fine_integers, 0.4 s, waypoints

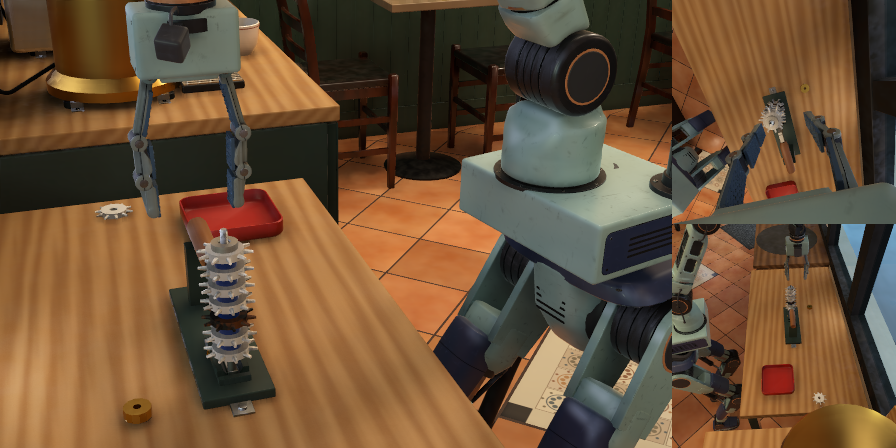R 562 58 242, 1 0 -100, 98 -21 1, 70. Base. Camera 861 851 592, -46 -78 -42, -86 51 0
56164,5765,24204,24439,19704,98,6996,0,0,0

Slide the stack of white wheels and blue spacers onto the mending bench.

53100,5580,21181,24828,19344,-10,6996,-15,17,1
